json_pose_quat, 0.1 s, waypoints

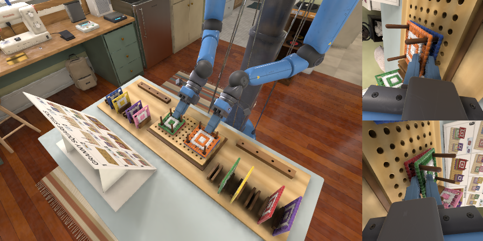R 523 -67 66, 78 0 -62, 62 0 78, 16. L 501 85 68, 78 0 -63, -63 0 -78, 16. Base. Camera 891 278 634, -48 -43 -77, -64 76 -2
{"right": {"position": [0.523, -0.067, 0.066], "rotation": [0.308, 0.638, 0.635, 0.308], "gripper": 0.016}, "left": {"position": [0.501, 0.085, 0.068], "rotation": [0.306, -0.639, 0.636, -0.306], "gripper": 0.016}, "base": [0.000, 0.000, 0.000]}

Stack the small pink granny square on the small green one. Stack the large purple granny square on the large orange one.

{"right": {"position": [0.516, -0.066, 0.067], "rotation": [0.237, 0.667, 0.666, 0.235]}, "left": {"position": [0.494, 0.084, 0.068], "rotation": [0.234, -0.668, 0.666, -0.237]}}
